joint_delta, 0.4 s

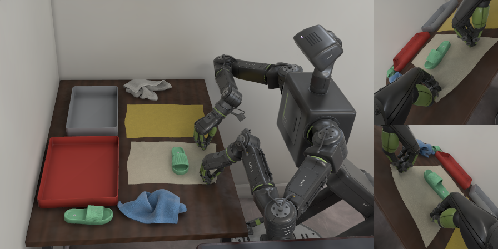R joints 74 47 -82 137 -136 79 -112, 389 -90 815, 4 1 -100, 92 38 4, 0, tips 14 44 125, 21 51 126, 4 49 126, -12 47 121, -28 49 109. L joints 65 47 -71 137 44 -84 62, 387 97 814, 2 -1 -100, -93 38 -2, 0, tips 15 -50 119, 22 -55 124, 4 -54 124, -13 -52 122, -28 -54 109. Torso joints 285. Base. Camera 684 1392 1935, -12 -82 -56, -99 11 6

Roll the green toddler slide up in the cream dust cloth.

R501501501500502500499500t504530486i499482492m501492496r500501500l500500500 L504499502500506497499500t503487493i498512495m500505498r500501500l500501500 B500500500
